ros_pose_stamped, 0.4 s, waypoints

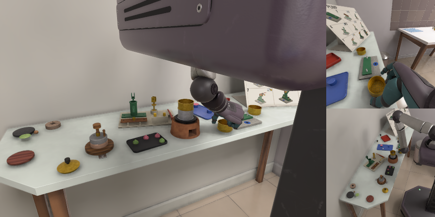R 373 -261 40, 52 -27 -81, -47 -88 0, 50, tips 15 2 125, 15 91 126, 6 43 74, -10 40 66, -21 39 59. Base. Camera -145 239 352, 85 -39 -36, -42 -91 0
pose: {position: {x: 0.3731, y: -0.2611, z: 0.0403}, orientation: {x: 0.923, y: -0.232, z: 0.298, w: 0.074}}
gripper: {position: 0.0496}
thumb: {thumb_x: 0.0150, thumb_y: 0.0022, thumb_z: 0.1247}
index: {index_x: 0.0145, index_y: 0.0905, index_z: 0.1257}
middle: {middle_x: 0.0064, middle_y: 0.0432, middle_z: 0.0740}
ring: {ring_x: -0.0097, ring_y: 0.0402, ring_z: 0.0660}
little: {little_x: -0.0214, little_y: 0.0394, little_z: 0.0594}
base: {forward: 0.0000, left: 0.0000, turn_left: 0.000}

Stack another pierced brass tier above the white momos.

pose: {position: {x: 0.3790, y: -0.2640, z: 0.0288}, orientation: {x: 0.923, y: -0.228, z: 0.299, w: 0.076}}
gripper: {position: 0.0445}
thumb: {thumb_x: 0.0150, thumb_y: 0.0058, thumb_z: 0.1247}
index: {index_x: 0.0146, index_y: 0.0869, index_z: 0.1257}
middle: {middle_x: 0.0064, middle_y: 0.0430, middle_z: 0.0737}
ring: {ring_x: -0.0097, ring_y: 0.0402, ring_z: 0.0661}
little: {little_x: -0.0210, little_y: 0.0395, little_z: 0.0586}
base: {forward: -0.0001, left: 0.0005, turn_left: 0.000}
